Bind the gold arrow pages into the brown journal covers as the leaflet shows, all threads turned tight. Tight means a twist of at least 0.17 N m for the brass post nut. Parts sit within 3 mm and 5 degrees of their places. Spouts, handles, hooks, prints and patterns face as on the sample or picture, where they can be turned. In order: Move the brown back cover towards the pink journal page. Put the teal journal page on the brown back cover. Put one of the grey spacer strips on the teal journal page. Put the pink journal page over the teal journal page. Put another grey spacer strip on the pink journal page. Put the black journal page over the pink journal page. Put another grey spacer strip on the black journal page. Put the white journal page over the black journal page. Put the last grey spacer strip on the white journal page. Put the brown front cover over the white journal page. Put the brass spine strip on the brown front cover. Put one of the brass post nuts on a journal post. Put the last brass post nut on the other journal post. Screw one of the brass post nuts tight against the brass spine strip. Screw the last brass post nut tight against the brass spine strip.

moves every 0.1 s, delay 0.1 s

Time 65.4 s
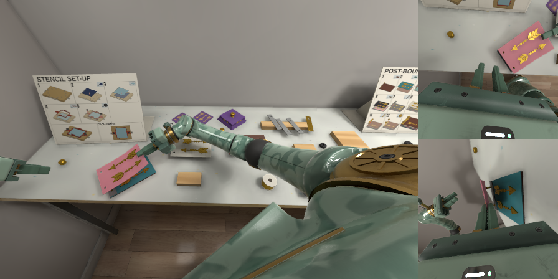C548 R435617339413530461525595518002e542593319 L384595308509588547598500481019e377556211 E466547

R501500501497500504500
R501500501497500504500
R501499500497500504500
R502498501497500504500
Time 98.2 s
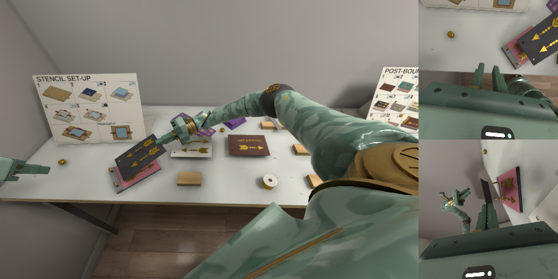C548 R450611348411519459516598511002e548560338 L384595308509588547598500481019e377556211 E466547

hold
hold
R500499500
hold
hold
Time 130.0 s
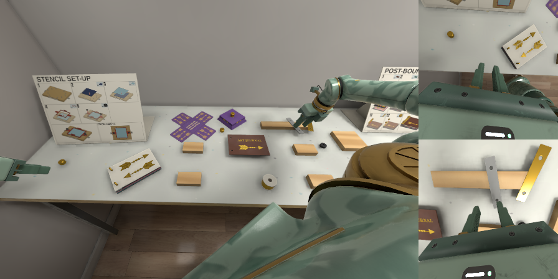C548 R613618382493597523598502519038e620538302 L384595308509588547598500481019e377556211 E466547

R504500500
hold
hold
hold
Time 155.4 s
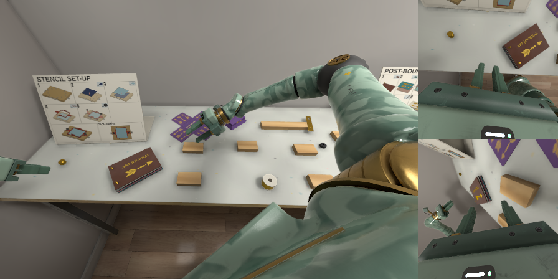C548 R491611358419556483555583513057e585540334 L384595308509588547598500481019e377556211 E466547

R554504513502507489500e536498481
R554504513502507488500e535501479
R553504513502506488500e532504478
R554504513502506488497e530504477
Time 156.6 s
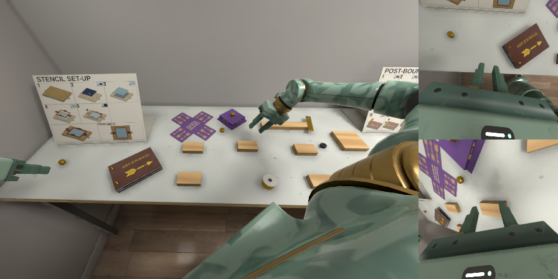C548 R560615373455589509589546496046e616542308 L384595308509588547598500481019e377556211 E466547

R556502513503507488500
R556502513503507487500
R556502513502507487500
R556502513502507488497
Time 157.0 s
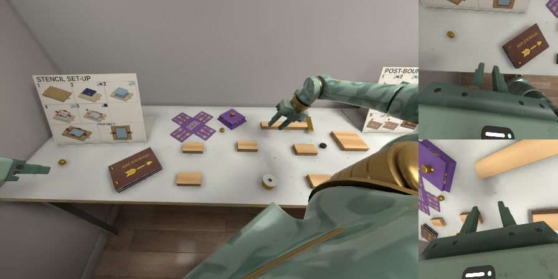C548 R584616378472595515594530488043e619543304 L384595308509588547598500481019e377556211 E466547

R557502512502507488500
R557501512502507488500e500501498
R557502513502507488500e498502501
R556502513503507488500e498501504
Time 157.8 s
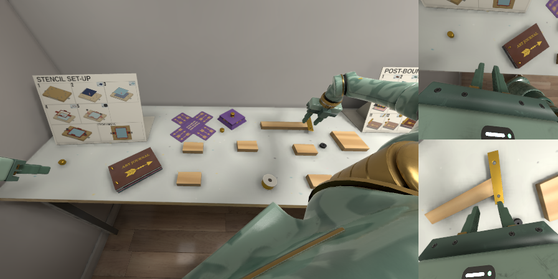C548 R627618386504597522595503470037e617543306 L384595308509588547598500481019e377556211 E466547

R513501503
hold
R501499500500500499500
hold
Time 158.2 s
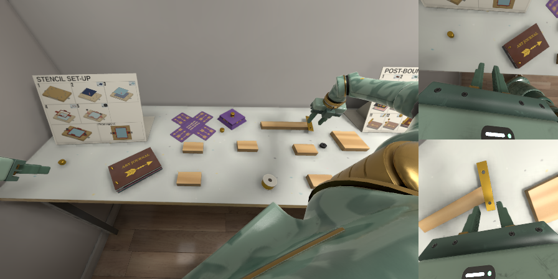C548 R631619387507597523595500469037e617542307 L384595308509588547598500481019e377556211 E466547

hold
hold
R500506498500501500500
R500513496
R501516496501501500500
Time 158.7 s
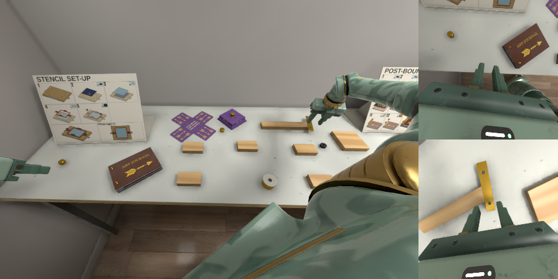C548 R630620387508597523595500469037e617543307 L384595308509588547598500481019e377556211 E466547

R501515497501501500500
R501513497
R500510499
R500505500
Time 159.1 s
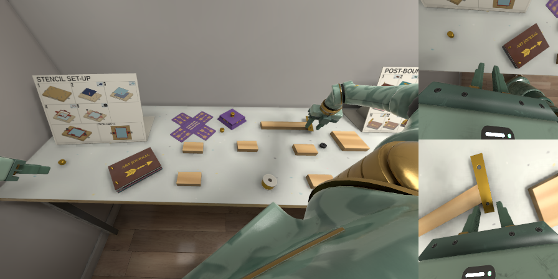C548 R631627386508597523595500468037e616543309 L384595308509588547598500481019e377556211 E466547

hold
hold
R500500499500500500463
hold
hold
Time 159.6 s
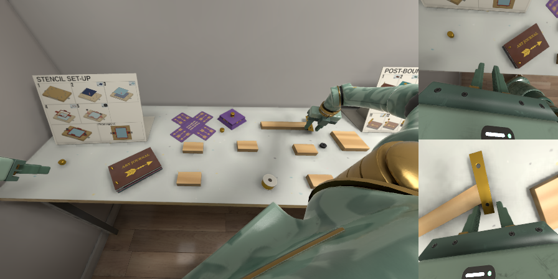C548 R631628386508597523595500468024e615543309 L384595308509588547598500481019e377556211 E466547

hold
hold
hold
R500489500
R498479499
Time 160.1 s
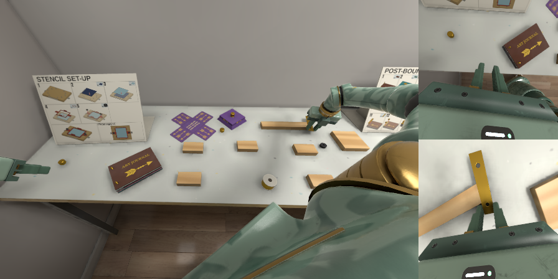C548 R631626386508597523595500468023e616543308 L384595308509588547598500481019e377556211 E466547

R487475495500499500500
R474477490500497500500
R461485486500495500500
R453495483500494501500
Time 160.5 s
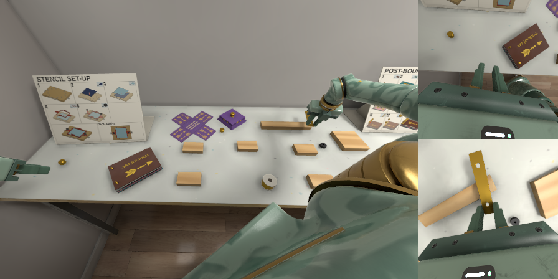C548 R621617382507597524596500471023e621542301 L384595308509588547598500481019e377556211 E466547

R449500481500493501500
R448500481500493501500
R448500481499493500500
R448500481499493500500e499501504
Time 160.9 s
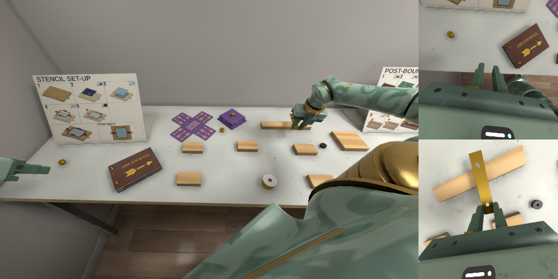C548 R599617375505597525598500481023e622541298 L384595308509588547598500481019e377556211 E466547

R448500480500493501500e497502506
R449500480500493501500e495500508
R449500481500493500500e492499513
R449500481500493500500e490500517
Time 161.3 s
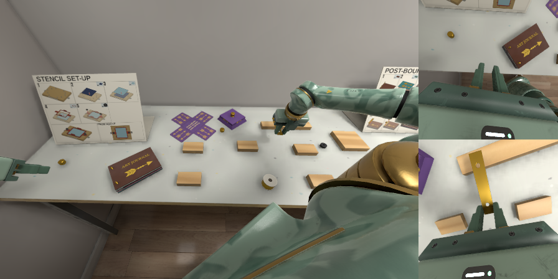C548 R576617367503597525600500491023e620541302 L384594308509588547598500481019e377556211 E466547

R449499482500493501500e488500519
R450500481499494501500
R450500481499494500500
R450499481500493500500
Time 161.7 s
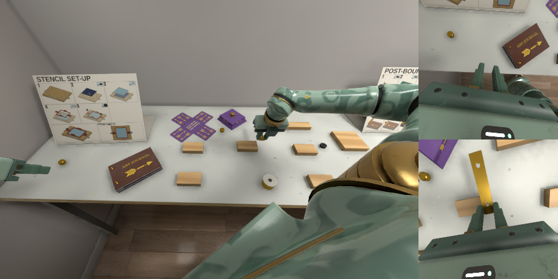C548 R554617360500597524600500501023e613542312 L384595308509588547598500481019e377556211 E466547

R449499482500493500500
R449499481500493501500e469498530
R450500481500493501500e464497530
R450499482500493500500e461500529
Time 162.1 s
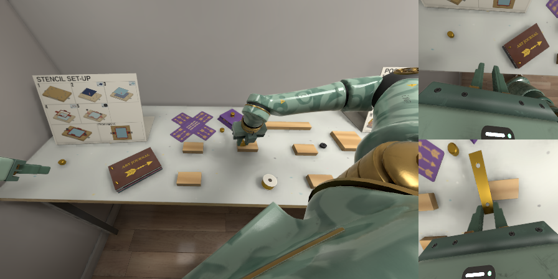C548 R532617352497597525599500511023e600541325 L384595308509588547598500481019e377556211 E466547

R450499481500493500500e457503527
R449499481500493501500e455503524
R450499482500493501500e454502521
R450499482500494500500e450501519
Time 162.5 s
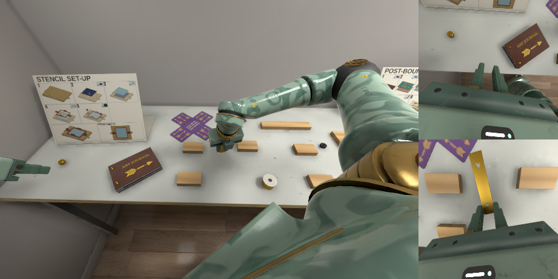C548 R510617344495597524598500521023e581542336 L384595308509588547598500481019e377556211 E466547

R450500481500494500500
R449499481500493501500
R449499481500493501500
R450499482500493500500
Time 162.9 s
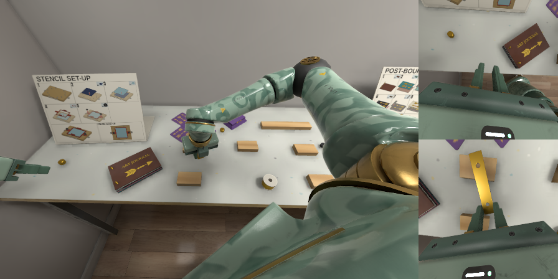C548 R488617337493597523595500530023e559543341 L384594308509588547598500481019e377556211 E466547

R450499482501493500500
R449499482501493501500
R449500481500493501500
R449499481500493501500
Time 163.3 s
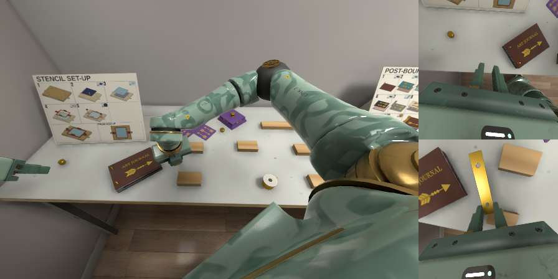C548 R466617329491597522592499540023e536545339 L384594308509588547598500481019e377556211 E466547

R450499482500494501500
R449499482500494501500
R449499482501493501500
R450499482501493501500
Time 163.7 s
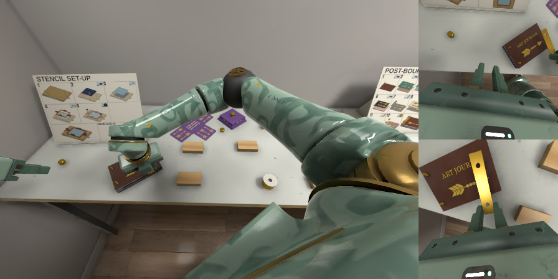C548 R444617321489597521587500548023e516547332 L384594308509588547598500481019e377556211 E466547

R454499483500494501500
R460500486500495501500
R473505491501496501500
R486509496
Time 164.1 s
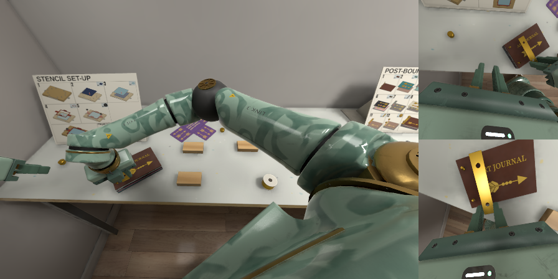C548 R427618315487597521584500555023e502549322 L384594308509588547598500481019e377556211 E466547

R495507500500499501500
hold
hold
hold
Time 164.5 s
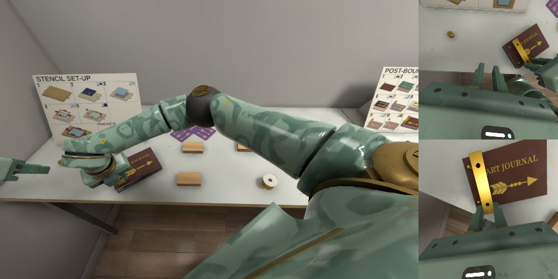C548 R425620315486597520583500556023e501550321 L384594308509588547598500481019e377556211 E466547

hold
R495500498501500500500
R489502497502500500500
R487504496502500501500
R489504497502500501500
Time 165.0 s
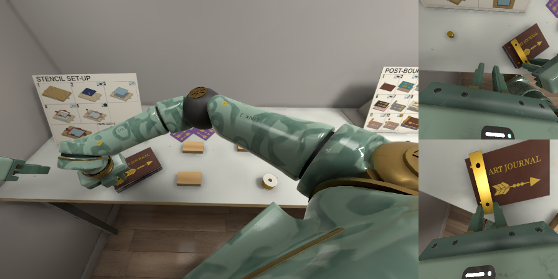C548 R422621314486597522583499556023e498551318 L384594308509588547598500481019e377556211 E466547

R494505498
R499505499
R500505500500500501500
R500504500
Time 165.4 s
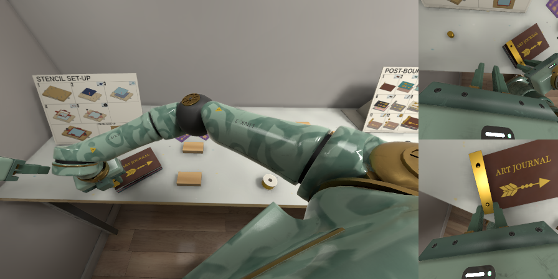C548 R420623314486596523583499556023e496553316 L384594308509588547598500481019e377556211 E466547

hold
hold
hold
R501502500
R501504499500500500510
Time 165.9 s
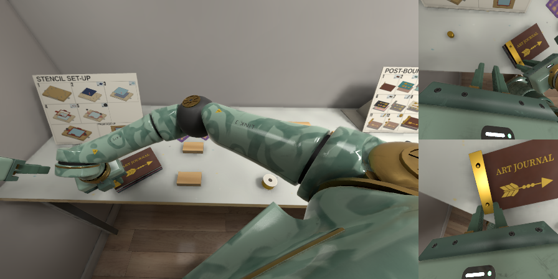C548 R420624314485596523583500556023e496553316 L384594308509588547598500481019e377556211 E466547

R501503499500500500508
hold
hold
hold
hold
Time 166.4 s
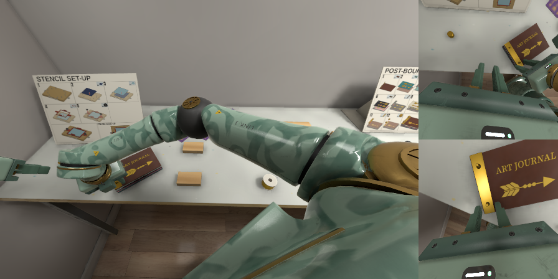C548 R420625314485596523583500556031e496554316 L384594308509588547598500481019e377556211 E466547

R500490501
R502479503
R514473510501500500500
R527474520502501501500
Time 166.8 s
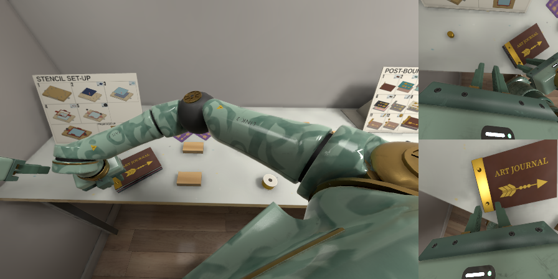C548 R422618316485596524583499556031e499549319 L384595308509588547598500481019e377556211 E466547

R537481527503501502500
R542488531503502502503
R544494533503502502500
R544498533503501502500
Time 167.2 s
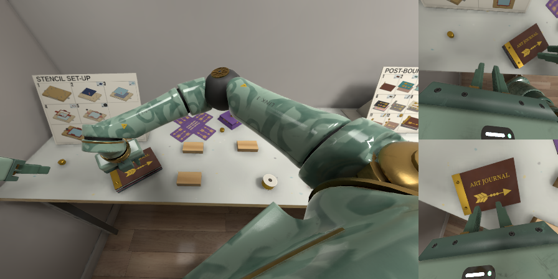C548 R439612328482594528584500554034e516543332 L384594308509588547598500481019e377556211 E466547

R544500532504501501500
R544499532504502501500
R544499532503502502500
R544500532503501502503
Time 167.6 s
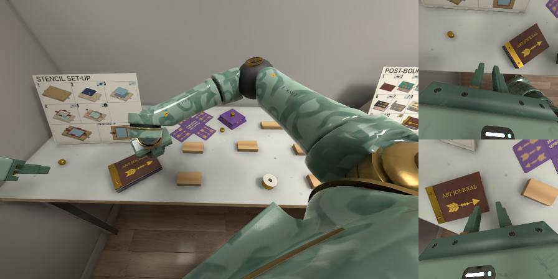C548 R458612342480592534585500552034e536542340 L384594308509588547598500481019e377556211 E466547

R544500532503501502500e549494507
R544500532503502502500e547495503
R543499532504502502500
R543499532504501502500
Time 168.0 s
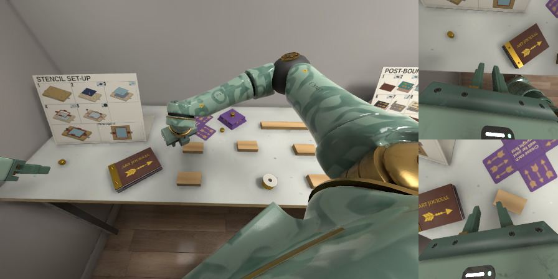C548 R477612356477589539586500550037e557541341 L384595308509588547598500481019e377556211 E466547

R543499532503501502500
R543499532503501502503
R543500532504502502500
R543501532504502502500
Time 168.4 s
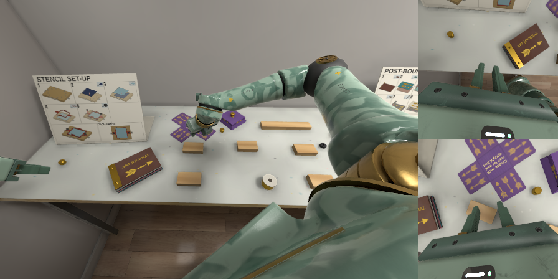C548 R495612369475586544587500549040e577542337 L384595308509588547598500481019e377556211 E466547

R543502532504501502500e536500486
R542505531503501502500e531500486
R538511528503502502500e524503488
R533517524503501502500
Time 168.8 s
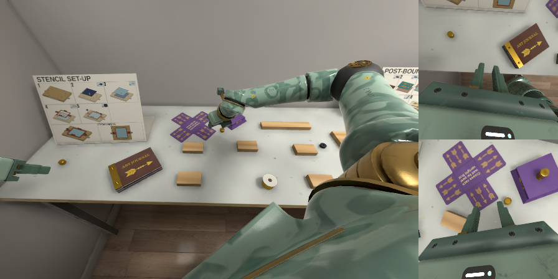C548 R513615382474583549588500547040e590543331 L384595308509588547598500481019e377556211 E466547

R524516518502501501500
R516512511
R507506505501500500500
R502502501
